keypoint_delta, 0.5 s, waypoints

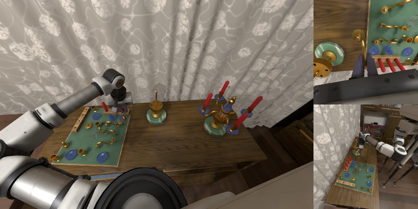R -180 480 405, -6 99 11, -97 -3 -24, 8. Base. Camera 1446, 0 73 69, 100 0 0

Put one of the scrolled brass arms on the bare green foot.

R638491538502499490516501501 B500500500
